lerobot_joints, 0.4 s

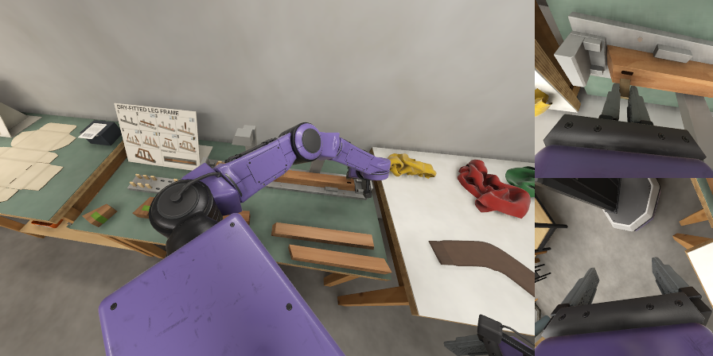R joints 138 65 34 127 86 100 -93, 323 -264 244, -37 4 -93, 88 34 -34, 94. L joints 90 9 47 50 67 66 -104, 697 205 99, 36 35 -86, -68 73 1, 18. Torso joints 763. Base. Head 52 54. Camera 95 58 750, 36 46 -81, 79 -62 0
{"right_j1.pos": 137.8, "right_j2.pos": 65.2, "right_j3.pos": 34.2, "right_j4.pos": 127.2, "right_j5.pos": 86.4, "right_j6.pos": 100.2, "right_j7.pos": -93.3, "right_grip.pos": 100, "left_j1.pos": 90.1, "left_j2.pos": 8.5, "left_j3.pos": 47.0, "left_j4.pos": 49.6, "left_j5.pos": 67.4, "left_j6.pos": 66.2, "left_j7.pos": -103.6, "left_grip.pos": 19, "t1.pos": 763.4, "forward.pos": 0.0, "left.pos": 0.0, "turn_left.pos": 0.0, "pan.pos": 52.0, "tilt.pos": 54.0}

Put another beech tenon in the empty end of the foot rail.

{"right_j1.pos": 137.8, "right_j2.pos": 65.2, "right_j3.pos": 34.2, "right_j4.pos": 127.2, "right_j5.pos": 86.5, "right_j6.pos": 100.2, "right_j7.pos": -93.3, "right_grip.pos": 100, "left_j1.pos": 88.1, "left_j2.pos": 7.7, "left_j3.pos": 47.0, "left_j4.pos": 47.4, "left_j5.pos": 67.3, "left_j6.pos": 65.2, "left_j7.pos": -103.4, "left_grip.pos": 0, "t1.pos": 763.4, "forward.pos": 0.2, "left.pos": 0.0, "turn_left.pos": 0.0, "pan.pos": 52.0, "tilt.pos": 54.0}
